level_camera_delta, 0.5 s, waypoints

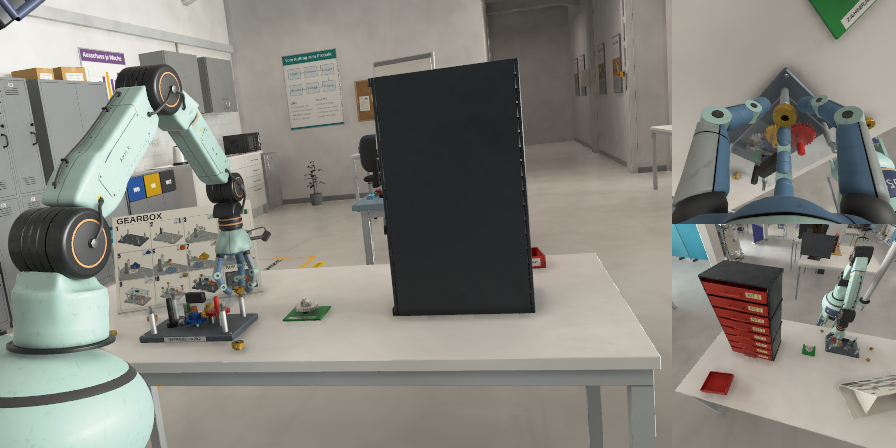R -289 379 1522, 0 100 0, -3 0 -100, 38, tips 0 -27 147, 23 13 147, -24 14 147. Base. Camera 472, -2 16 99, 99 12 0

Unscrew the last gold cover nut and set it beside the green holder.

R500500500500500500487t500507500i494497500m507496500 B500500500
